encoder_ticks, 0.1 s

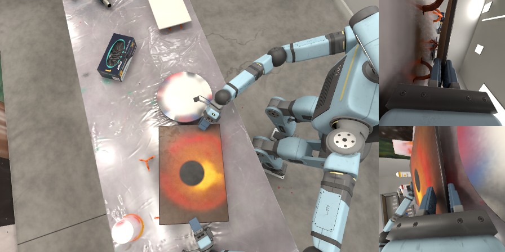R joints 58 -17 -70 60 -119 37 53, 584 370 59, 20 86 -48, 29 -52 -81, 28. L joints 58 95 -102 71 36 72 -43, 429 788 59, 82 -57 0, 0 -1 100, 9. Torso joints 289. Camera 488 709 1122, 14 -28 -95, -90 -44 0
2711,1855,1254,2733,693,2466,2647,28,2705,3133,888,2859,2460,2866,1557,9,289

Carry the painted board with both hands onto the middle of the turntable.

2714,1854,1251,2733,686,2471,2652,17,2706,3133,891,2859,2455,2870,1567,0,289
